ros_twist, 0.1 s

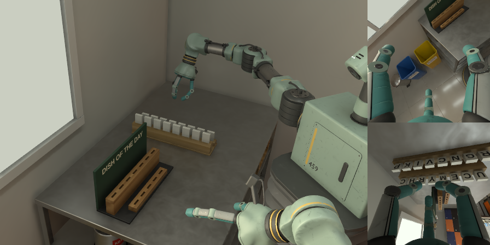R 174 -780 190, 37 16 -92, -5 99 16, 32, tips 0 -24 146, 21 12 147, -21 12 147. L 490 69 363, 30 -70 -64, -90 -44 5, 142, tips 0 82 147, 71 -41 147, -71 -41 147. Base. Camera 840 519 991, -40 -74 -54, -90 44 6

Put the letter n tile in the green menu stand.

right_twist: {linear: {x: -0.002, y: 0.013, z: 0.032}, angular: {x: 0.01, y: 0.02, z: -0.28}}
right_gripper: {position: 0.032}
right_thumb: {thumb_x: 0.000, thumb_y: 0.000, thumb_z: 0.000}
right_index: {index_x: 0.000, index_y: 0.000, index_z: 0.000}
right_middle: {middle_x: 0.000, middle_y: 0.000, middle_z: 0.000}
left_twist: {linear: {x: 0.000, y: 0.000, z: 0.000}, angular: {x: 0.00, y: 0.00, z: 0.00}}
left_gripper: {position: 0.142}
left_thumb: {thumb_x: 0.000, thumb_y: 0.000, thumb_z: 0.000}
left_index: {index_x: 0.000, index_y: 0.000, index_z: 0.000}
left_middle: {middle_x: 0.000, middle_y: 0.000, middle_z: 0.000}
cmd_vel: {linear: {x: 0.000, y: 0.000}, angular: {z: 0.00}}
